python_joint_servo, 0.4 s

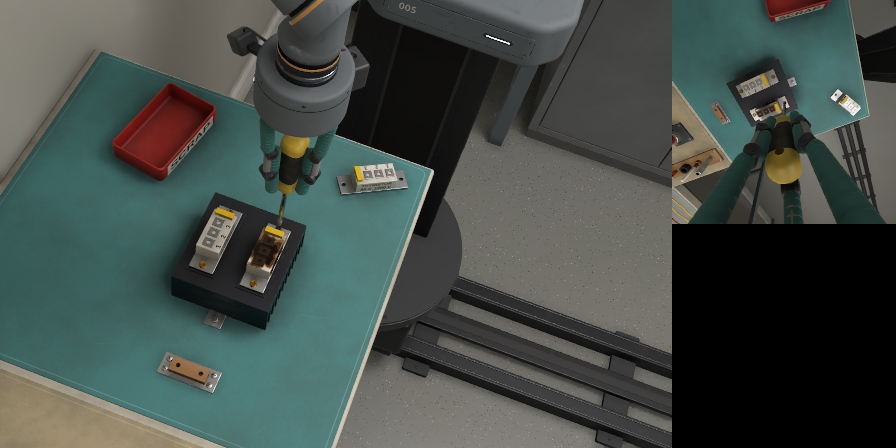R joints 28 -28 12 120 -15 56 -124, 486 -74 1036, -1 0 -100, -94 -34 1, 28. Torso joints 813. Base. Camera 1113 77 1915, -55 -7 -83, -33 93 14
arm.servo_j([0.488, -0.492, 0.216, 2.098, -0.267, 0.981, -2.169])
arm.gripper.move(0.028)
torso.move(0.813)
base.move(0.000, 0.000, 0.000)

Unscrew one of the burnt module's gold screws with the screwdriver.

arm.servo_j([0.500, -0.512, 0.217, 2.106, -0.262, 0.963, -2.256])
arm.gripper.move(0.020)
